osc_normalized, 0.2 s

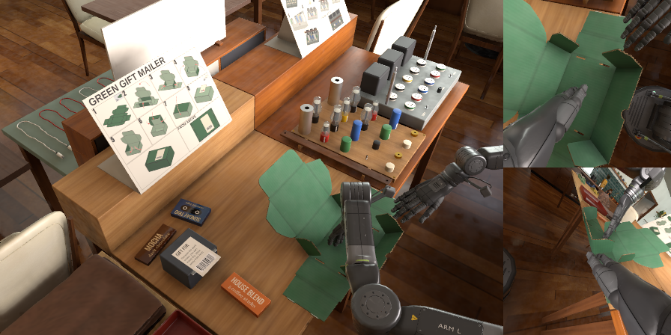R 398 -244 790, 6 6 -100, 48 87 8, 30, tips 56 104 74, 27 143 96, 5 153 101, -17 145 97, -40 123 86. L 473 48 845, -58 28 -76, -62 46 64, 29, tips 55 -104 74, 27 -143 97, 4 -153 102, -17 -142 101, -39 -123 85. Base. Camera 306 774 1858, 43 -56 -70, -79 -61 0

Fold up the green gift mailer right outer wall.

[-0.156, 0.000, -0.064, 0.001, -0.052, -0.214, 0.38, 0.000, 0.000, 0.000, 0.000, 0.000, 0.000, 0.000, 0.000, 0.000, 0.000, 0.000, 0.000, 0.000, 0.000, 0.000, -0.008, -0.001, 0.005, 0.000, 0.000, 0.000, 0.70, 0.000, 0.000, 0.000, 0.000, 0.000, 0.000, 0.000, 0.000, 0.000, 0.000, 0.000, 0.000, 0.000, 0.000, 0.000, 0.000, 0.000, 0.000]
